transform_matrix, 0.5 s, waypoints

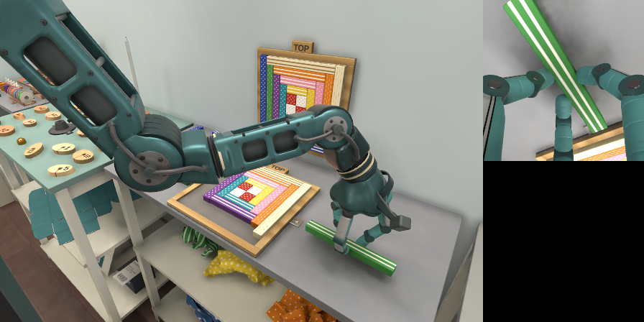R 550 -113 42, 0 0 -100, -83 56 0, 26, tips 0 -20 151, 21 12 152, -18 10 151. Base. Camera 216 -421 472, 31 80 -52, 93 -38 -3
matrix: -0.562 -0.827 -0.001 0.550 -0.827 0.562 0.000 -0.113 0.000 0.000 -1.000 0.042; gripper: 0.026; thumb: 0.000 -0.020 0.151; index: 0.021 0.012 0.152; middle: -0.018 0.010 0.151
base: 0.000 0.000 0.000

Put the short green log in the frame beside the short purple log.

matrix: -0.560 -0.829 -0.002 0.469 -0.829 0.560 0.003 -0.032 -0.001 0.004 -1.000 0.057; gripper: 0.011; thumb: 0.000 -0.011 0.148; index: 0.006 0.004 0.145; middle: -0.008 0.004 0.146
